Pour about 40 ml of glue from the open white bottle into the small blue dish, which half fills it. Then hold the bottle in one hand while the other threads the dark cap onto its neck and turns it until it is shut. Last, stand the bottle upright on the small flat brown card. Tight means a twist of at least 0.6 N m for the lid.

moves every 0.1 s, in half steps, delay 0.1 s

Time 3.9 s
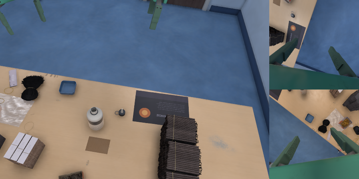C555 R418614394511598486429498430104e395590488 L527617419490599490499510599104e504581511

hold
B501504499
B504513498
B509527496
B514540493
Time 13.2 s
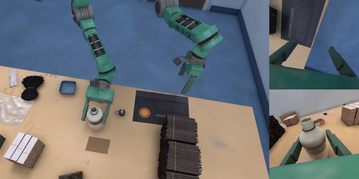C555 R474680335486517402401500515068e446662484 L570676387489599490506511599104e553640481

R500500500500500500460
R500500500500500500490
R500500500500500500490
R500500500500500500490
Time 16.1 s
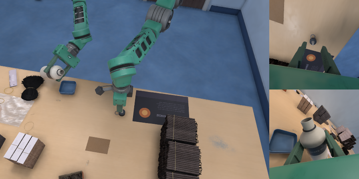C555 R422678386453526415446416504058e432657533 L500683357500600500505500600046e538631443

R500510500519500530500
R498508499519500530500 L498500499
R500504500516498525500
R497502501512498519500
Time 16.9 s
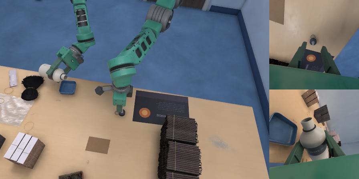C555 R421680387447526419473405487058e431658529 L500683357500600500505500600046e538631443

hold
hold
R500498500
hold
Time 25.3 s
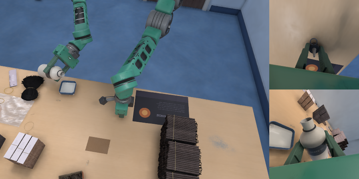C555 R420677387451526417457410497058e432658532 L502700357500600500509500600028e539638444

R500498500498500495500 L500488500
R500494500493500489500 L500474500
R501490498488502481500 L501454498500504500500
R503488497482502474500 L503436499500508500500
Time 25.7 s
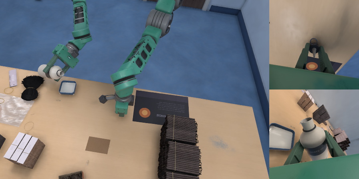C555 R420677387452526416452412500058e432657532 L502697357500600500509500600028e539638444

R508486495480502469500 L507416494500514500500
R515486489480500467500 L508404490500520500500
R533484470483498466500 L507398488500528500500
R551484451485494467500 L503396486500534500500
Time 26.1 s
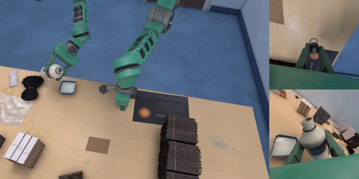C555 R423674385457525413434426511058e432657533 L504679356500600500520500598028e539633443

R567484435487488465500 L494402483501538498500
R578486429488486463500 L483406483501538498500
R582484424488484463500 L468414484502540501500
R584484423490484464500 L457424484502540501500
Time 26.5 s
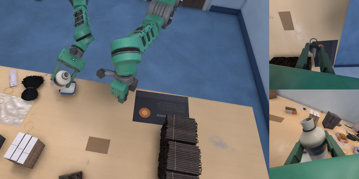C555 R437671372470526408416446512058e433660523 L502659353500600500545500589028e537623438

R584482423490484464500 L443436481500542500500
R584482423488484463500 L432448481500542500500
R583482426487484465500 L419462482499540502500
R580484430489486466500 L412474484499538502500
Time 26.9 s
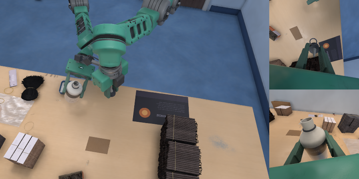C555 R454668356487524404405471506058e436663509 L490647349500600501570499572028e531613430

R577482433491486467500 L420486485500532500500
R571484437490486469500 L436492489500524500500
R560486448493488474500 L460500493497514501500
R546492462494492481500 L482508497
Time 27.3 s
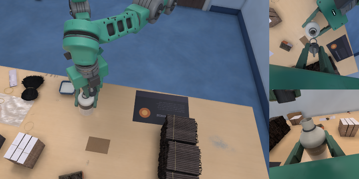C555 R469665342501518402400493498058e440663496 L474644346500600501583499556028e522607424

R527494480 L496520500500502500500
R509500493499498497500 L500526500
R501498498 L498524499
L498516499
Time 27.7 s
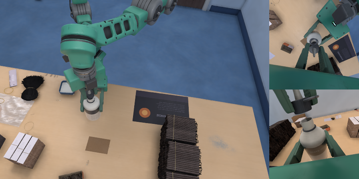C555 R474664338505516401400500495058e442663490 L473648346500600500584500554028e521608424

L500508500
hold
hold
hold
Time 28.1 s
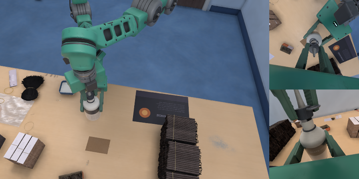C555 R474664338505516401400500495058e442663490 L473649346500600500584500554028e521610424

hold
hold
R501500498499500497500
hold
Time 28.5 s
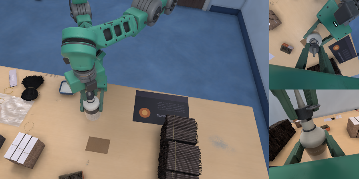C555 R474664338505516401400500495058e442663490 L473649346500600500584500554028e521610424

R500500500500500500500
hold
R500498500
hold
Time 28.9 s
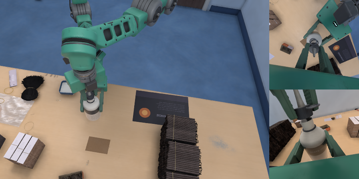C555 R474664338505516401400500495058e442663490 L473649346500600500584500554028e521610424

hold
hold
hold
hold
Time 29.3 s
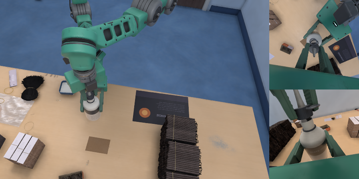C555 R474664338505516401400500495058e442663490 L473649346500600500584500554028e521610424

hold
hold
L500506500
L500512500
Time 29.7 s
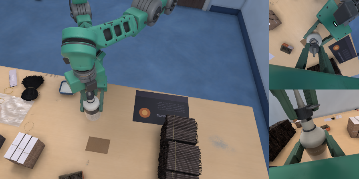C555 R474664338505516401400500495058e442663490 L473649346500600500584500554028e521610424

L499512502
L499504504
L500502504
L504500501
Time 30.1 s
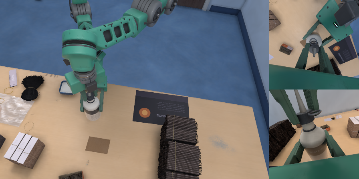C555 R474664338505516401400500495058e442663490 L473651347500600500584500554028e521611425

L504500500
L504500495
L502500494
L500500494
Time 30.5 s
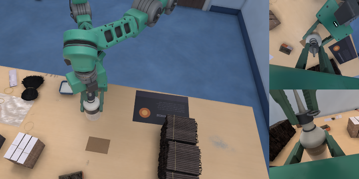C555 R474664338505516401400500495058e442663490 L474651346500600500584500554028e521611425

L497500497
L496500499
L496500500
L497500501
